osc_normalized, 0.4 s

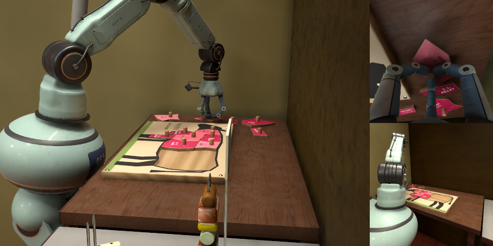R 378 391 22, 0 0 -100, 63 78 0, 9, tips 0 -13 132, 10 6 132, -11 6 132. Base. Camera 524 -1312 424, -14 96 -24, 99 14 0

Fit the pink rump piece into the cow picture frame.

[0.016, -0.275, 0.226, 0.000, -0.003, 0.127, 1.00, 0.000, 0.017, -0.020, -0.020, -0.015, -0.026, 0.025, -0.015, -0.029, 0.000, 0.000, 0.000]
